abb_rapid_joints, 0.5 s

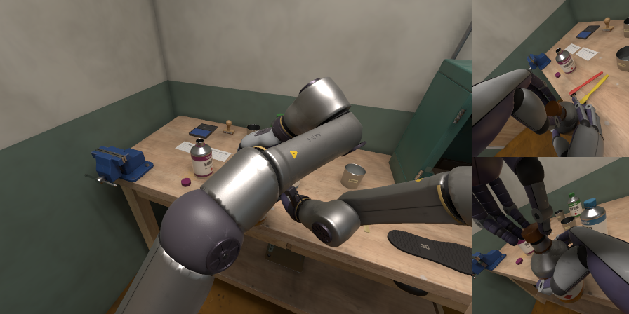R joints 1 16 130 140 27 -104, 491 -68 126, 29 81 -50, 94 -34 -1, 75, tips 17 11 137, 28 107 139, 6 98 138, -16 101 134. L joints -55 54 52 -47 104 109, 490 -81 222, 0 1 -100, -55 -84 -1, 31, tips 16 -26 137, 24 -73 138, 5 -73 138, -13 -68 134. Camera 58 -4 580, 81 -4 -59, -4 -100 0
T_ROB_R: MoveAbsJ [1.5,15.7,129.7,139.5,27.4,-103.8], vmax, fine, tool0;
T_ROB_R: g_MoveTo 74.7;
T_ROB_R: Set_thumb [16.8,11.4,136.6];
T_ROB_R: Set_index [27.6,106.8,139.3];
T_ROB_R: Set_middle [5.5,98.3,137.7];
T_ROB_R: Set_ring [-16.3,100.7,133.7];
T_ROB_L: MoveAbsJ [-54.7,54.5,52.0,-46.7,104.2,108.6], vmax, fine, tool0;
T_ROB_L: g_MoveTo 30.7;
T_ROB_L: Set_thumb [16.1,-25.7,136.6];
T_ROB_L: Set_index [24.4,-72.5,137.9];
T_ROB_L: Set_middle [5.5,-73.4,137.8];
T_ROB_L: Set_ring [-13.3,-67.9,133.8];

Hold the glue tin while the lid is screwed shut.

T_ROB_R: MoveAbsJ [1.4,15.5,129.7,139.5,27.2,-103.8], vmax, fine, tool0;
T_ROB_R: g_MoveTo 60.1;
T_ROB_R: Set_thumb [19.0,45.3,130.6];
T_ROB_R: Set_index [28.6,96.8,141.3];
T_ROB_R: Set_middle [5.5,84.6,135.7];
T_ROB_R: Set_ring [-16.3,96.2,133.9];
T_ROB_L: MoveAbsJ [-54.6,53.6,53.9,-46.2,102.9,109.1], vmax, fine, tool0;
T_ROB_L: g_MoveTo 15.6;
T_ROB_L: Set_thumb [18.4,-37.8,134.4];
T_ROB_L: Set_index [23.4,-64.1,135.6];
T_ROB_L: Set_middle [5.5,-69.1,135.8];
T_ROB_L: Set_ring [-13.6,-68.0,133.8];
